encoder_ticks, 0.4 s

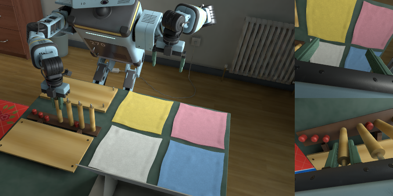R joints 135 0 -96 50 98 -89 49, 650 -7 110, 6 0 -100, -1 100 0, 21. L joints 22 121 34 98 123 -102 24, 438 428 305, 0 0 -100, 0 100 0, 110. Torso joints 262. Base. Camera 1453 595 981, -74 -18 -65, -29 96 7
3582,2049,954,2621,3163,1036,2607,21,2301,3427,2439,3159,3449,890,2325,110,262,0,0,2048

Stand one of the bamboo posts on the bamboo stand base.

3607,2041,973,2599,3169,1003,2595,0,2301,3427,2439,3159,3449,889,2325,110,262,0,0,2048
